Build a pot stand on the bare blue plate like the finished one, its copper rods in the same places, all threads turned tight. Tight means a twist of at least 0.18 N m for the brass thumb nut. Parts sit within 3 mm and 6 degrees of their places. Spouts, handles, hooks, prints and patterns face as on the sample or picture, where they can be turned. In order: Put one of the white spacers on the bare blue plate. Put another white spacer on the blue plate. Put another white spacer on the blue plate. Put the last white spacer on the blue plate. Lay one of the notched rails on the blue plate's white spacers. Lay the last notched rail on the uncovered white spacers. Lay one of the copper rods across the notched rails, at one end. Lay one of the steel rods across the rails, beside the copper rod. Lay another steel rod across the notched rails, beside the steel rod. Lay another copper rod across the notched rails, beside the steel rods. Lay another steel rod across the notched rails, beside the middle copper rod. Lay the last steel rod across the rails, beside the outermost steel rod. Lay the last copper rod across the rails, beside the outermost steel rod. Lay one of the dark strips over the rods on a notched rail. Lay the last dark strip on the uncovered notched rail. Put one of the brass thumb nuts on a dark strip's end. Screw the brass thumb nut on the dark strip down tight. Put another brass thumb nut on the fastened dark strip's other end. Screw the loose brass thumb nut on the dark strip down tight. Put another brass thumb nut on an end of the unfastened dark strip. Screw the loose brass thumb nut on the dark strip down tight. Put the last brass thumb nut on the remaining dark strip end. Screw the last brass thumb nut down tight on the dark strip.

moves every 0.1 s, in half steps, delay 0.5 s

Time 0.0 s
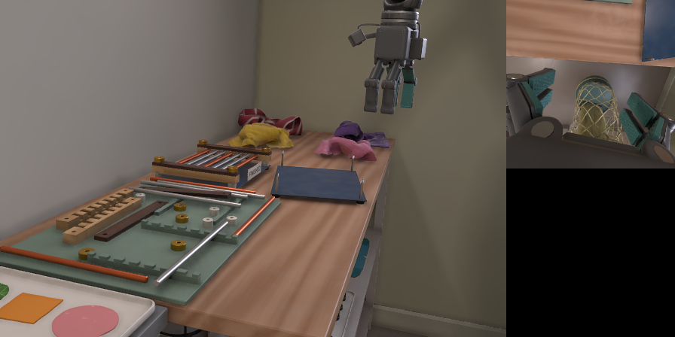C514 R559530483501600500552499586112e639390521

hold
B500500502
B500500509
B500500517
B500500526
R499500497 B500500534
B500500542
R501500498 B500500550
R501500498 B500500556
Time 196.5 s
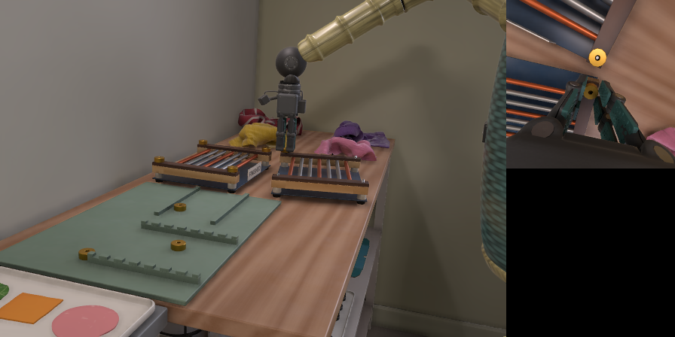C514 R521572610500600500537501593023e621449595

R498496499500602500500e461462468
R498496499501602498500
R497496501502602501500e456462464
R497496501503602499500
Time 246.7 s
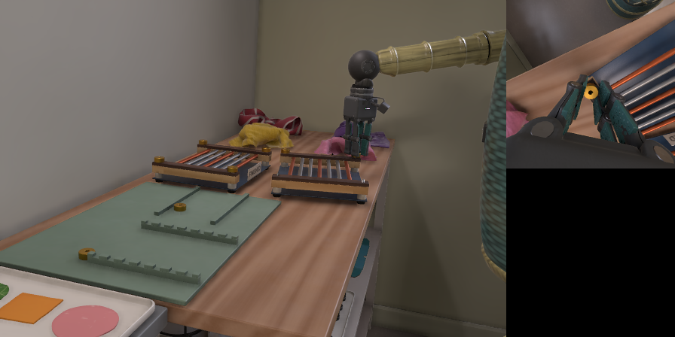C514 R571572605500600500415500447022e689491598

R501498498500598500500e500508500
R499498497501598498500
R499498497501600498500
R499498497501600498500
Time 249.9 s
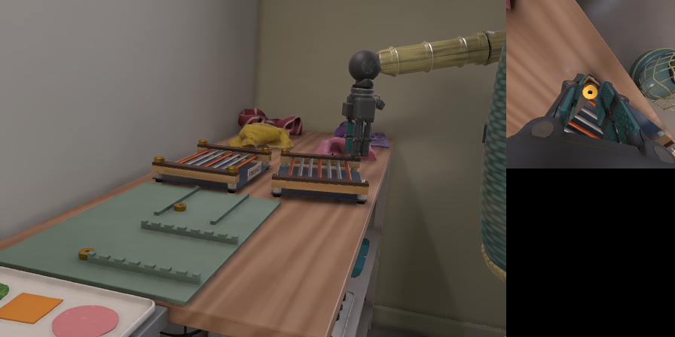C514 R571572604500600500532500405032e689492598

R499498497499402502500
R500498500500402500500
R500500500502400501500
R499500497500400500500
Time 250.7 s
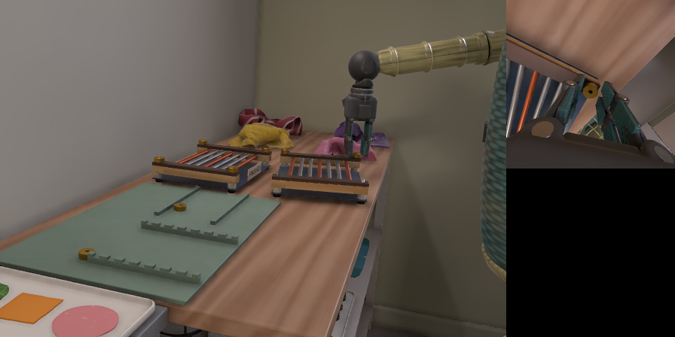C514 R571572605500600500597500524032e689492598

R501500498500400500500
R500498500500402500500
R498498499500402500500
R499498497499400502500
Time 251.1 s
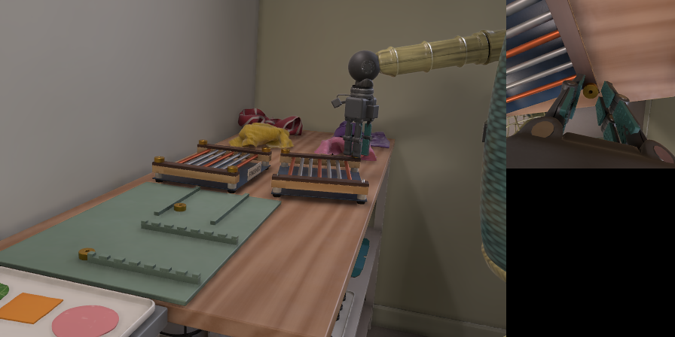C514 R571572604500600500553500585032e689492598

R501498498499400502500
R501500498500400500500
R498500499500400500500e502502501
R498500499500402500500
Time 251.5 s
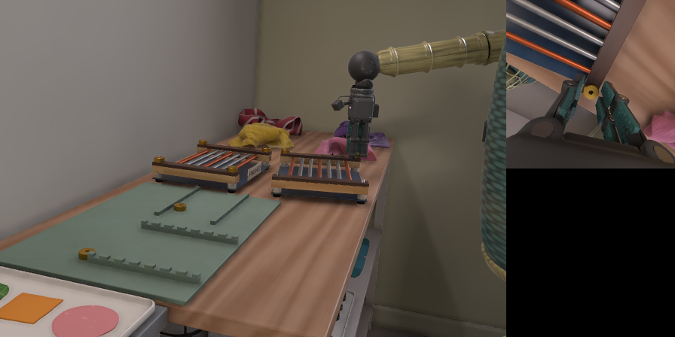C514 R571572605500600500481500598032e689491598

R501500498500402500500
R501498498499400502500
R499498497499400502500
R498498499499400502500
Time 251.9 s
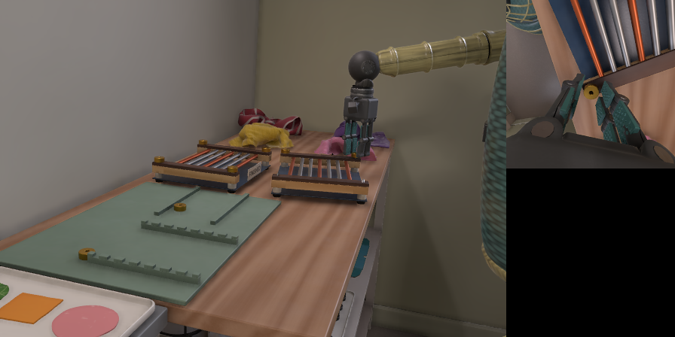C514 R571572604500600500418500557032e689492598

R500498500500412500483
R501500498500452500500
R501500498500486500500
hold
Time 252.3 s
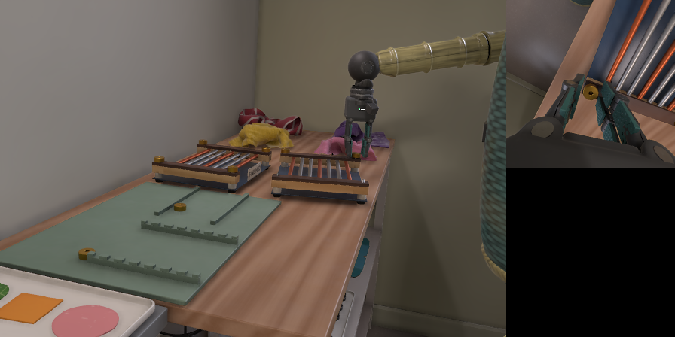C514 R571572604500600500401500486032e689492598

hold
R499500497500500500491
hold
hold
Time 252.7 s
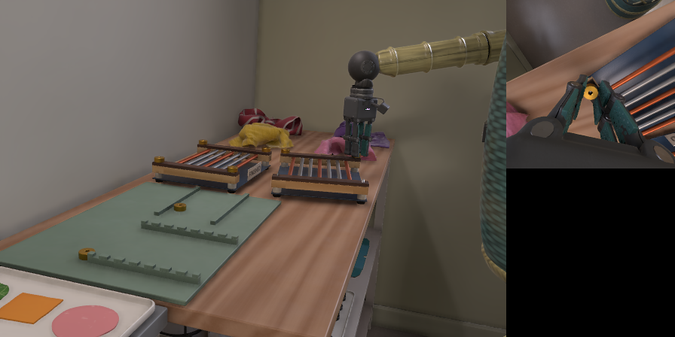C514 R571572604500600500415500447022e689492598

R501500498500542500500
R501500498500586500500
R501500498500600500500
R501500498501598498500
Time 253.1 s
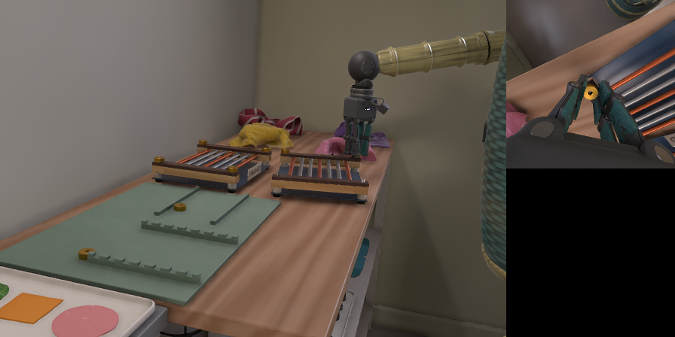C514 R571572604500600500415500447022e689491598

R501500498501598498500e497504501
R501500498501600498500
R501500498501600498500
R501500498501600498500
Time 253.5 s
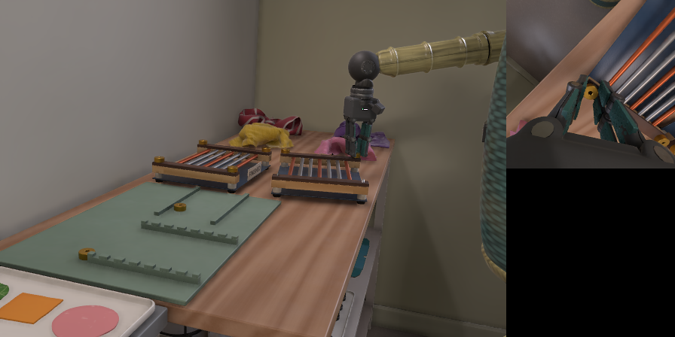C514 R571572604500600500400500495022e689492598

R501500498501600498500
R501500498501600498500
R501500498499598497500
R501500498499598497500
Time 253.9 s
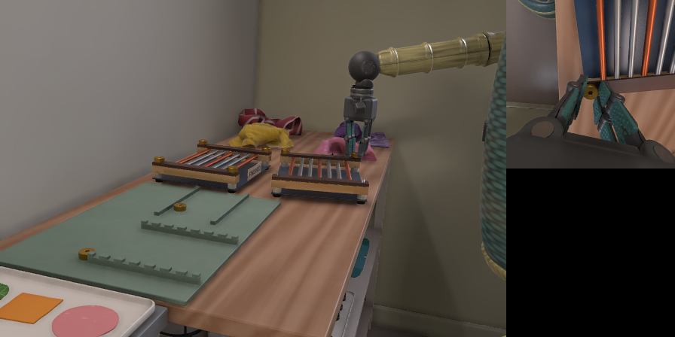C514 R571572604500600500424500565022e690493598

R501500498499600497500
R501500498500600500500
R501500496500600500500e503506499
R501500496501600498500
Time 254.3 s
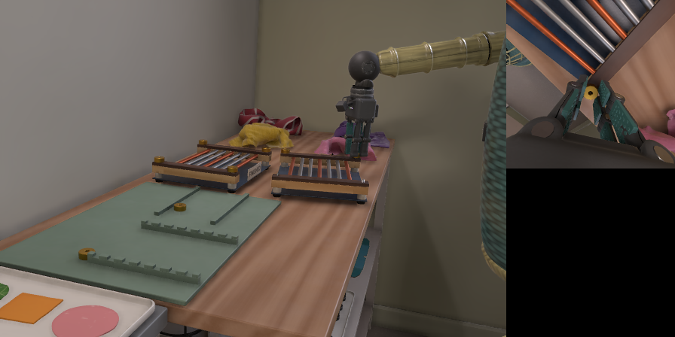C514 R571572605500600500490500599022e689492598

R501500496499600497500
R501500496498600499500e500504500
R501500496500598500500
R501500496501598498500
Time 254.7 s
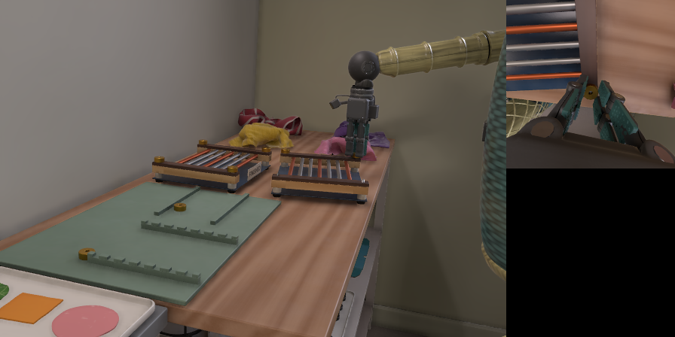C514 R571572605500600500561500579022e689492598

R500500496499600497500
R500500496498600499500
R500500496500600500500e500504500
R501500496501600498500
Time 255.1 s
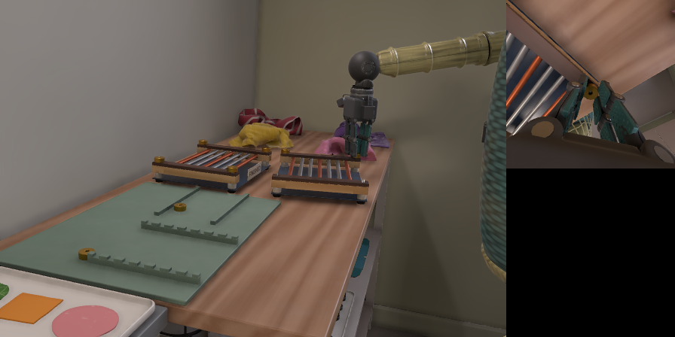C514 R571572605500600500599500515022e689492598

R499500497498598499500
R499500497498598499510
R499500497500574500500
hold
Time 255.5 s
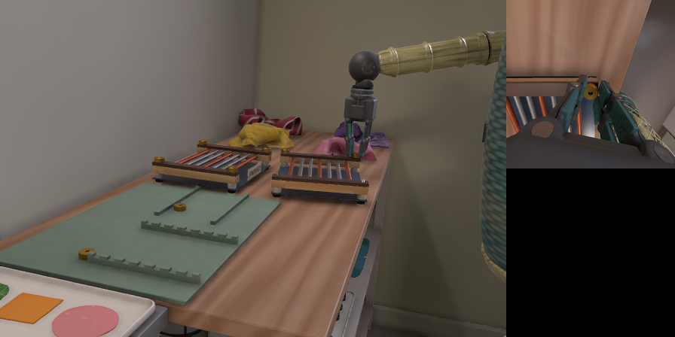C514 R571572605500600500582500442022e689492598

R501498498498480499500
R501498498498434499500
R498498499500408500500e502504501
R498498499500400500500
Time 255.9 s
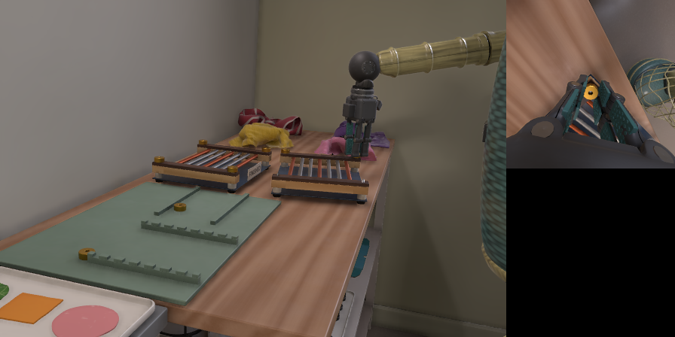C514 R571573605500600500527500404032e689492598

R501500498500400500500
R499498497499402502500
R499498497499402502500
R500500500500400500500
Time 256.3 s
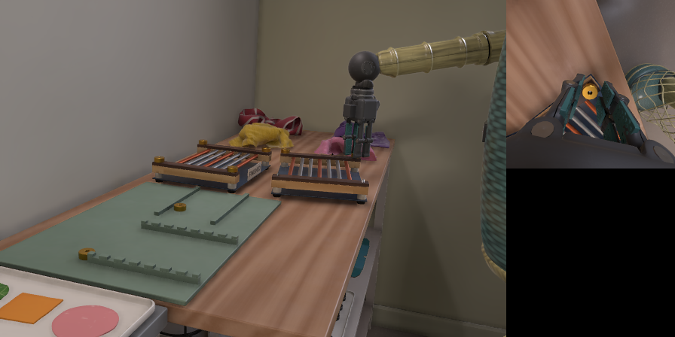C514 R571572605500600500563500422032e689492598

R500500500500400500500
R499498497500400500500
R501498498500400500500
R501500498499400502500
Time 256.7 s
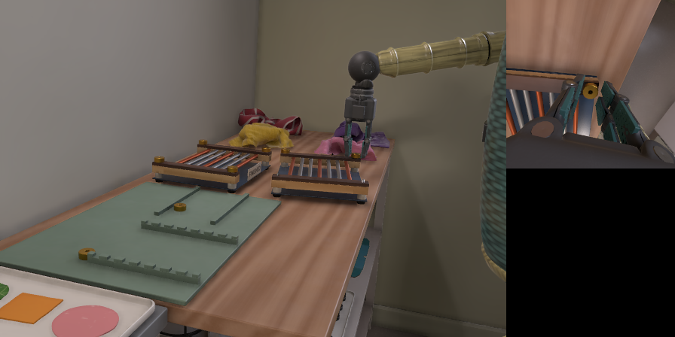C514 R571572604500600499599500486032e689492598

R500500500499402502500
R500498500502402501500e500506500
R499498497502400501500
R499500497500400500500
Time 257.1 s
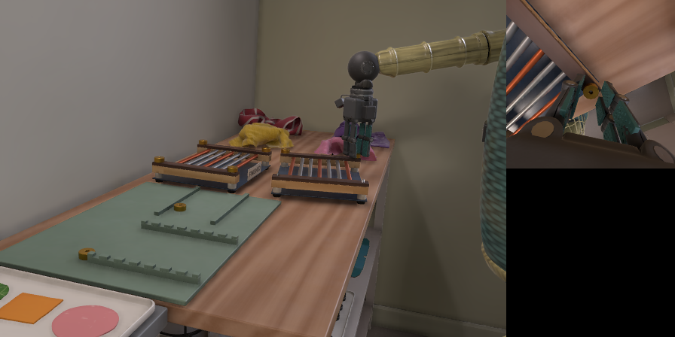C514 R571573604501600500581500559032e689491598

R498498499500402500500
R501500498500400500500
R501500498500400500500
R501498498499400502500
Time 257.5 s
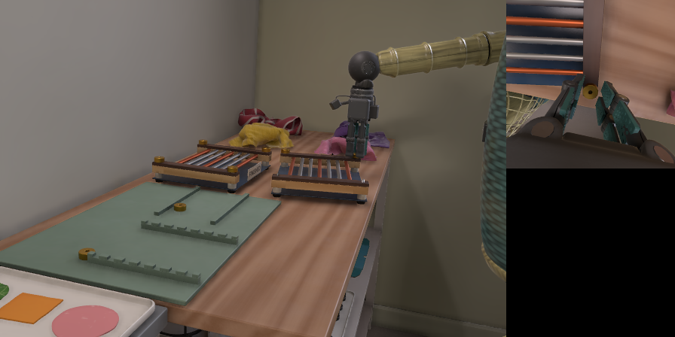C514 R571573604500600500518500598032e689492598

R498498499499400502500
R499500497500400500500e497502501
R499500497500402500500
R501500498500402500500
